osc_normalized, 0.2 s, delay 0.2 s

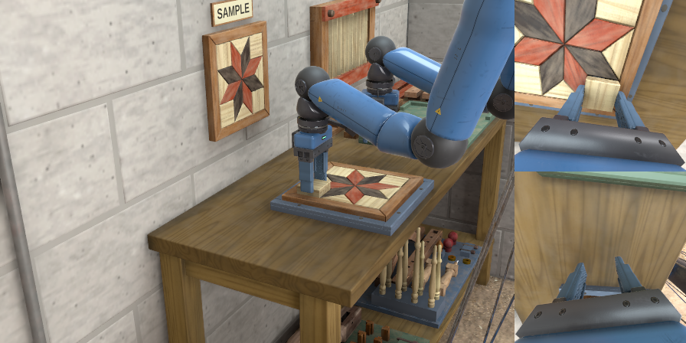R 454 -223 72, 0 0 -100, -97 -26 0, 54. L 486 85 54, 0 0 -100, 0 100 0, 56. Base. Camera -103 1246 580, 50 -79 -36, -85 -52 -4

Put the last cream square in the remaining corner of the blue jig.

[0.000, 0.000, 0.000, 0.000, 0.000, 0.000, -0.14, 0.001, 0.001, -0.017, 0.000, 0.000, 0.000, -0.10, 0.000, 0.000, 0.000]
